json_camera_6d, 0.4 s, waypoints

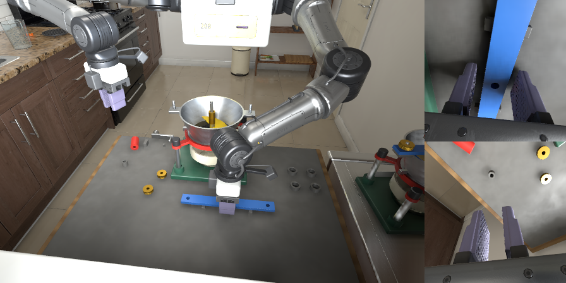R -254 -102 661, 0 79 61, 82 34 -45, 20. L 40 153 655, 0 79 61, -12 60 -79, 44. Base. Camera 549, 0 -79 -61
{"right": {"position": [-0.254, -0.102, 0.661], "rotation": [0.568, -0.505, 0.650, 0.823, 0.344, -0.452], "gripper": 0.020}, "left": {"position": [0.040, 0.153, 0.655], "rotation": [0.993, 0.072, -0.091, -0.116, 0.605, -0.788], "gripper": 0.044}, "base": [0.000, 0.000, 0.000]}

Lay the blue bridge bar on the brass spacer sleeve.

{"right": {"position": [-0.254, -0.103, 0.661], "rotation": [0.568, -0.505, 0.650, 0.823, 0.344, -0.452], "gripper": 0.020}, "left": {"position": [0.040, 0.153, 0.655], "rotation": [0.993, 0.071, -0.090, -0.115, 0.605, -0.788], "gripper": 0.004}, "base": [0.000, 0.000, 0.000]}
